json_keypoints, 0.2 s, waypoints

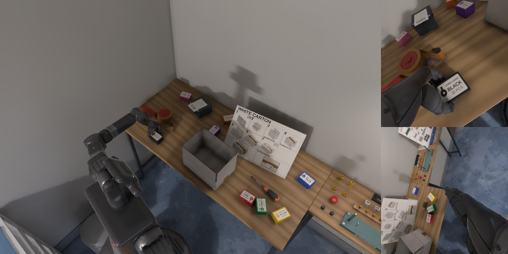R 334 -428 1135, 59 73 -36, 37 -64 -68, 29, tips 55 104 75, 27 143 97, 5 153 102, -18 145 97, -39 121 88. L 416 510 828, -23 -20 -95, -96 -9 25, 58, tips 15 -10 125, 21 -84 126, 4 -81 126, -13 -81 121, -28 -81 109. Base. Camera -23 -523 2273, 36 51 -78, 79 -61 -3
{"right": {"points": [263.5, -515.5, 1178.1, 324.6, -412.8, 1151.4, 343.0, -444.1, 1118.2], "thumb": [55.1, 103.8, 74.7], "index": [27.0, 142.9, 97.1], "middle": [4.6, 153.0, 102.2], "ring": [-17.6, 145.2, 97.1], "little": [-39.1, 120.7, 88.1]}, "left": {"points": [444.3, 534.5, 942.5, 378.8, 506.9, 838.2, 453.8, 513.6, 818.4], "thumb": [15.4, -9.6, 124.9], "index": [20.8, -84.2, 125.8], "middle": [4.0, -80.9, 125.6], "ring": [-12.6, -81.3, 121.5], "little": [-27.7, -80.5, 109.5]}, "base": [0.0, 0.0, 0.000]}

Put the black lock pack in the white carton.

{"right": {"points": [263.4, -515.5, 1178.1, 324.6, -413.0, 1151.2, 342.7, -444.0, 1118.3], "thumb": [55.2, 103.7, 74.7], "index": [26.9, 142.9, 97.1], "little": [-39.6, 123.0, 84.7]}, "left": {"points": [444.2, 534.5, 942.6, 379.5, 506.8, 838.3, 453.0, 513.5, 818.8], "thumb": [15.4, -7.6, 124.9], "index": [20.8, -80.2, 125.8], "middle": [4.0, -80.9, 124.6], "ring": [-12.6, -76.3, 121.4], "little": [-27.7, -76.5, 109.5]}}
